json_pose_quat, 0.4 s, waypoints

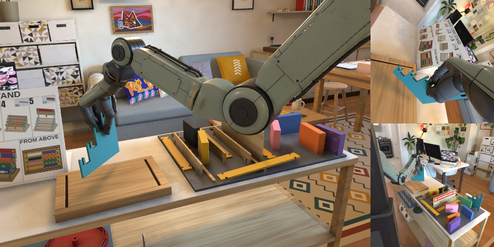R 686 -379 161, -4 -20 -98, 97 -23 1, 0, tips 21 45 148, 28 65 151, 5 63 148, -16 60 145. Base. Camera 421 419 469, 2 -94 -35, -100 -1 -4
{"arm": {"position": [0.686, -0.379, 0.161], "rotation": [0.067, 0.781, 0.615, -0.081], "gripper": 0.000, "thumb": [0.021, 0.045, 0.148], "index": [0.028, 0.065, 0.151], "middle": [0.005, 0.063, 0.148], "ring": [-0.016, 0.060, 0.145]}, "base": [0.000, 0.000, 0.000]}

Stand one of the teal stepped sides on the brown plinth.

{"arm": {"position": [0.705, -0.364, 0.165], "rotation": [0.063, 0.751, 0.653, -0.075], "thumb": [0.020, 0.068, 0.139], "index": [0.026, 0.047, 0.143], "middle": [0.006, 0.058, 0.147], "ring": [-0.015, 0.056, 0.144]}}
